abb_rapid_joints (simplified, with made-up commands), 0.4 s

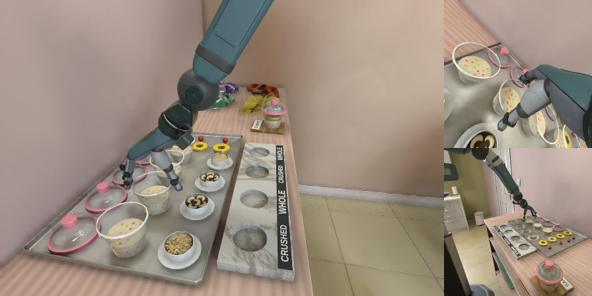R joints -66 90 57 -4 0, 325 622 67, 0 0 -100, 41 91 0, 96, tips 15 -11 123, 21 104 125, 4 105 125. Torso joints 959. Base. Camera -125 596 375, 85 -25 -46, -30 -95 -2
MoveAbsJ [-65.6,90.3,57.0,-4.4,0.1], v10, fine, tool0;
g_MoveTo 96.0;
Set_thumb [15.1,-10.7,123.5];
Set_index [21.2,104.0,124.8];
Set_middle [4.1,104.8,125.3];
Set_torso [959.1];
Set_base [0.0,0.0,0.0];

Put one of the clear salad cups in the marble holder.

MoveAbsJ [-65.6,90.2,57.1,-4.5,0.1], v10, fine, tool0;
g_MoveTo 67.3;
Set_thumb [15.2,-0.8,125.2];
Set_index [21.2,95.9,125.5];
Set_middle [4.1,97.8,125.3];
